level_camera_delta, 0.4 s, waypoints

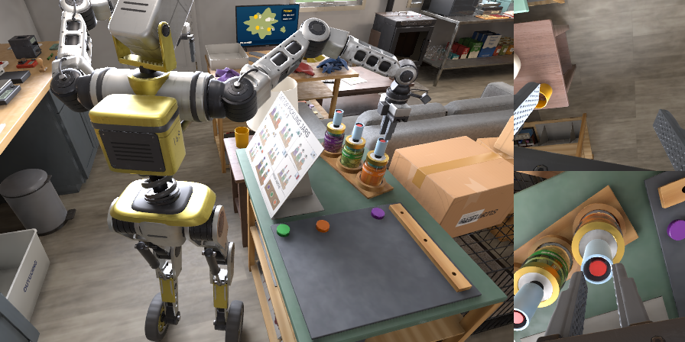R 435 521 865, 0 100 0, 10 0 -100, 25. L -302 374 1177, 0 100 0, -99 0 11, 110. Base. Camera 1530, 0 62 78, 100 -1 0

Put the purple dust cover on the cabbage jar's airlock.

R502496429500500500520 L500500500 B500500500
